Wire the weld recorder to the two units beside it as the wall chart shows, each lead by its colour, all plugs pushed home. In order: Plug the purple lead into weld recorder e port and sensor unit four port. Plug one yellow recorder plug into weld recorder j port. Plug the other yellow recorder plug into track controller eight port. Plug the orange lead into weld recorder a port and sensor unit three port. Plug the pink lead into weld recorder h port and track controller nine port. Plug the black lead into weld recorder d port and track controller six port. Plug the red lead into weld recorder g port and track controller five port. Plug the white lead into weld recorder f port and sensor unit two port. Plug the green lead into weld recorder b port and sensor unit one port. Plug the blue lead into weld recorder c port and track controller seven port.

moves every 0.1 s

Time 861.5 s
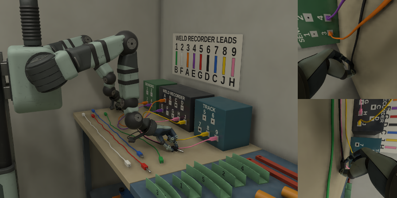C514 R525614505561574471559483579011t511522604i513556605m505537562r492534555e478513504 L456616651472576558410500456012t511478605i512442605m506464562r491466555e414518618

Ri500495500
Rt501504500i500495500 Lt501495500i500505500
Rt501503500i500495500 Lt501495500i500505500
Rt501503500i501494500 Lt501495500i501506500
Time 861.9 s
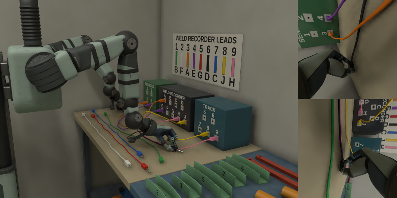C514 R525614505561574471559483579006t512526604i513552606m505537562r492534555e478513504 L456616651472576558410500456006t511473605i512445606m506464562r491466555e414518618

Ri501494500 Lt501495500i501507500
Rt501503499i501495498 Lt501495500i501507500
Rt502510498i502489496m500500498r500500499 Lt501497499i501506498
Rt502512497i502487495m500500497r500500498 Lt502491497i502511496m500500499r500500499
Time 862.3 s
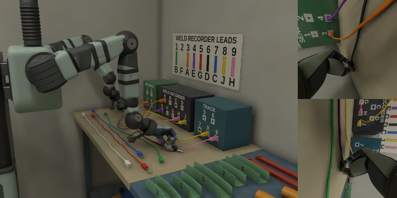C514 R525614505561574471559483579004t512526604i514549606m505537562r492534554e478513504 L456616651472576558410501456002t512471605i513447606m506464562r491466555e414518618

Rt501508499i501492498 Lt502486495i503516494m500500497r500500498
Rm500500497r500500498 Lt502485494
R499498499r500500498 L497498499t502485494i503516494m500500497r500500498
R497493498t502508498i502491497m500500497r500500498 L497494498m500500497r500500498
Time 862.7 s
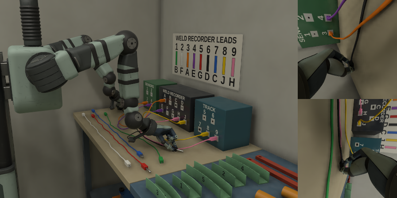C514 R525613505560574471559484579004t512526605i513549606m505537558r492534552e478512504 L455616651472576558410500456001t512469604i513448606m506464559r491466553e414518618

R496489497 L497489498t502488496i502514495r500500498
R495488497i501491497m500500497r500500498 L498487498t501492498i501509497m500500497r500500498
R496490498 L498490499t501493498i501508498r500500498
L499494499i501508498r500500498
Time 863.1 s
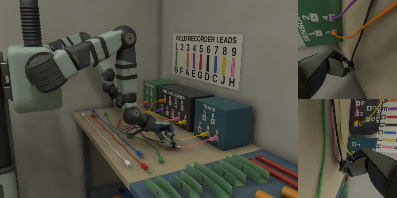C514 R524609504561574471559483579004t512526605i513548606m505537555r492534550e476508504 L455612651472576558410500456002t512470605i513448606m506464555r491466550e412514618

R499499499t501509497r500501499 Lm500499499r500499498
hold
hold
hold
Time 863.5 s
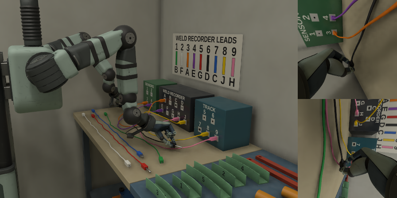C514 R524609504561574471559483579004t512526605i513548606m505537555r492535549e476508503 L455612651472576558410500456002t512470605i513448606m506463555r491465549e412514618

hold
hold
R501496499499498501500 L495498488498501504500
R503491499497497502500 L491498475496501509500e505496495
R504487498497496503500e493482496 L488496462494502513500
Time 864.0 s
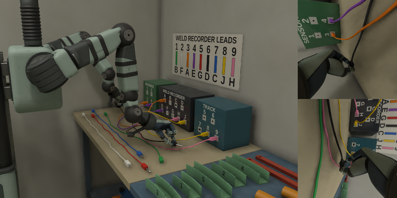C514 R525607504560574470557486581004t512526605i513548606m505537555r492535549e474505504 L453611646467576556410493457002t512470605i513448606m506463555r491465549e413513617

R504486498496495503500e497480488 L486496453493502515500
R506484498496494503500t501510498i502490497e497480487 L487495448493503514500i501509497
R507484498496493504500t501509498i502491497e494481490 L488496446494503513500t501490497i501510497
R506484499496492503500e495484490 L490497446495504512500t502489496i502512496m500500499r500499499
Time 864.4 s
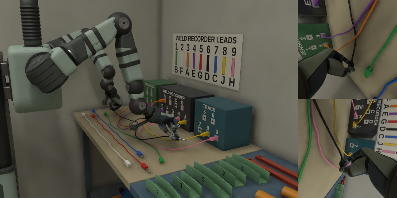C514 R527601503559575471551494586004t512526605i514548606m505537555r492535549e472496499 L447609624454573550412470463002t512470605i513448606m506463555r491465549e420509610

R506485500496491502500 L492497445496505510500t502487496i502513496e527493467
R505488499497490502500 L494497445498506507500t502489496i502511496m500500498r500499499e529490459
R505490498498490502500 L497496444499507504500t502488496i502513496r500500499e527489453
R505492499500490501500 L500496444499509503500t501486495i502514495e523490451
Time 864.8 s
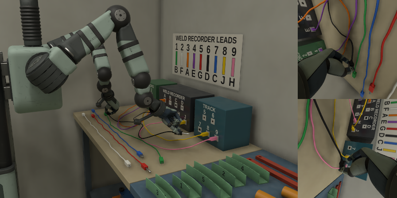C514 R530596503560576475538500592004t512526605i514548606m505537555r492535549e472491494 L445608601451570552413459473002t513470604i513449606m506463553r491464547e432505593

R504493500500490500500 L503496444499511502500t501485495i502516495
R503495499500490500500 L506497446499513501500t501486495i502514495
R503495500500490500500 L510497447499515501500t501491497i501510497
R503495500500490500500 L515496450500516500500t501493498i501508497m500500501
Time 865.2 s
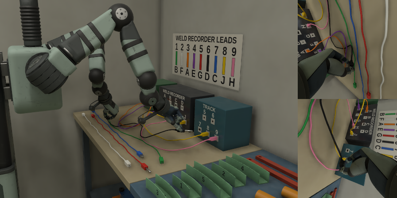C514 R532593504563576484524500597004t512526605i514548606m505537555r492535549e475491488 L448607577461569560410457491002t513470604i513448606m506463552r491464547e439504573

R503495500500490500500 L519495455500518500500r500500501
R503495500501490500500 L522494460500519500500m500500502e502498478
R503495500501490500500 L524493466499519498500i501508498e502502490
R503495500500490499500 L524491473498519497500e500500498
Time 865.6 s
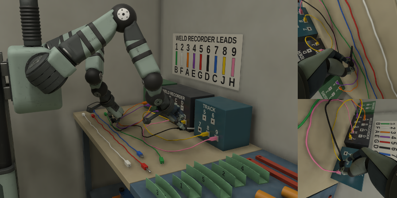C514 R534592504565576495509500600004t512526605i514548606m505537555r492535549e478492482 L459604559480570569411458516002t513470605i513448606m506463554r491464548e440503562

R503495501500490499500 L524489480498518496500e498495503
R503495501500491500500 L525487486497518494500
R503495500500491500500 L526486490497517493500
R502495500500490500500 L526486493496517492500
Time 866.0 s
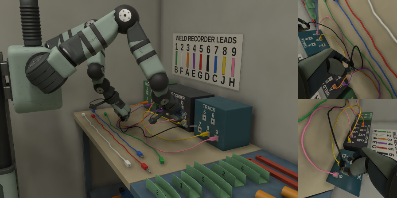C514 R536590504565576504494500600004t512526605i514548606m505537555r492535549e480493478 L471599552504573568415466541002t513470605i513448606m506463554r491464548e438500564

R503495500500490500500 L527486495496517492500
R504495500500490500500 L528486499495517493500
R504495501500490500500 L529486502494517494500t500492497i502509497r500501501e488495536
R505496502500490500500 L529486505494517493500
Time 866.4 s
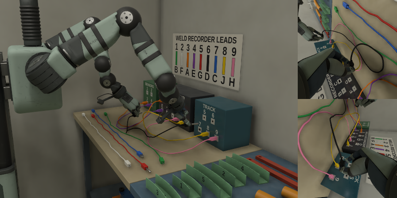C514 R538588504564576514479500598004t512526605i514548606m505537555r492535549e482495474 L485593550528576559426478564002t513470604i513448606m506463554r491464548e434497577

R508497503500491500500 L530486506493517493500t500490497i502511497
R511499504500492500500 L533487508493517494500t501489497i501512497m500500499r500499499
R513500506500492500500t502509498 L537489511493517494500t501487496i501513496
R514502506500493500500 L541494514494515495500t502486496i502514495
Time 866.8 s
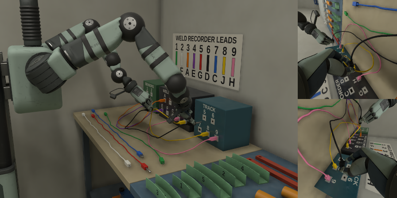C514 R543588506561576522466501594004t512526605i514548606m505537555r492535549e485500472 L501588553548577541443492582002t512470604i513449606m506463554r491464548e429500593

R515503507500494500500 L542499516494513496500t503485495i503516494m500500499r500500499e502527519
R515503507500495499500 L539504516496510497500
R514503506500496499500 L534507516498506498500i502515494
R511502505500497500500 L528507513
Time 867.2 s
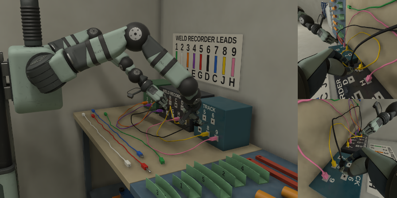C514 R550590510559576526458501591004t513526605i514548606m505537555r492535549e488507471 L519589560557577529455499589002t512470605i513449606m506463553r491464547e431510597

R508501505500497500500 L522507510
R504500503 L512504507
Lt502487496i502512496
Lt502488496i502511496
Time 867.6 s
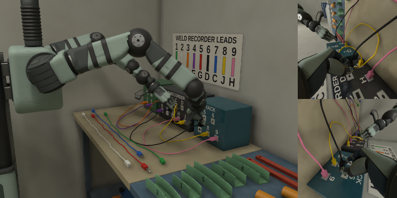C514 R553590511558576528456501590004t513526605i514548606m505537555r492535549e490511470 L526592563557577529456499590002t512470605i513449606m506463553r491464547e434514595

Lt501492498i501507498
Lm499500501r500500501
hold
R498500501 L499500500
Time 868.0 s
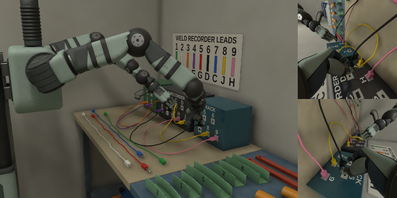C514 R553590511559576528456501590004t513526605i514548606m505537555r492535549e490511470 L526591563557577529456500590002t512471605i513448606m505463553r491464547e434514595

R497499502 L498500501
hold
hold
hold
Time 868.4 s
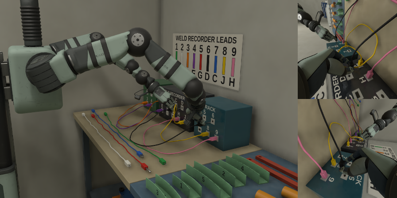C514 R552590511559576528456501590004t513526605i514548606m505537555r492535549e490510470 L526592563557577529456500590002t512471605i513448606m505463554r491464548e434514596

hold
R502497502500498500500 L501499501500497499500
R505496504500497501500 L504498502500495499500
R505497503 L504498502
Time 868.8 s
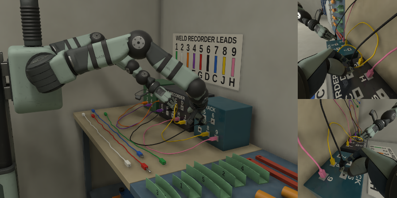C514 R554590512557577529454500589004t513526605i514548606m505537555r492535549e490512470 L527591564556577531452500588002t512471605i513448606m505463554r491464548e434515595

R503498502 L503498502500499499500
R501498502 L501499502
R502498503 L502499502
R504499503 L504499504
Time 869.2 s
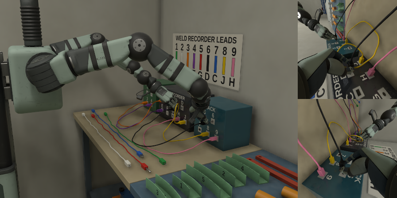C514 R556589513557577529454500589004t513526605i514548606m505537555r492535549e491514469 L529591565557576531452500587002t512471605i513448606m505463554r491464548e435515594

R506499503 L505499505
R503499502 L503499503
hold
R499498501t502511497i501490497r500500499
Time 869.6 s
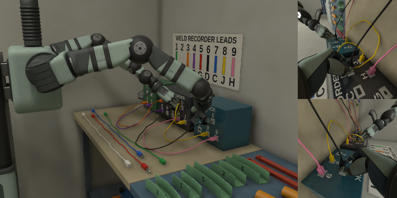C514 R557589514557577529454500589004t513526605i514548606m505537555r492535549e491516469 L530591566557576531452500588002t512471605i513448606m505463554r491464548e435516594

Rt501510497i500492497m500500499 Lm500500501r500501501
Ri500491497
Rt501511497i501489497r500501499
R500499501t502519493i503481492r500501500 L500500502t501487495i502512496
